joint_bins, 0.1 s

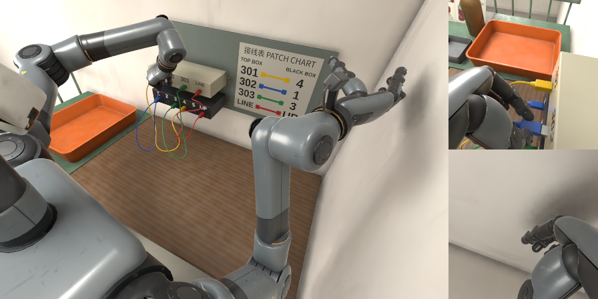R joints 39 17 0 132 -17 -78 124, 563 -267 582, 89 37 26, 40 -91 -12, 96, tips 17 -13 122, 29 106 123, 6 107 125, -18 107 121. L joints 92 76 -74 86 -111 111 -14, 602 358 342, 58 17 -80, 60 -75 27, 0, tips 13 -35 123, 24 -58 125, 6 -45 63, -14 -43 56. Torso joints 601. Base. Camera 81 -277 733, 62 40 -68, 58 -81 5

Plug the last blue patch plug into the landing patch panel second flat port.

128 128 128 128 128 128 128 255 128 128 128 128 128 128 128 128 128 128 128 128 128 127 128 127 128 128 128 1 128 128 128 128 128 128 128 128 128 128 128 128 128 128 128 128
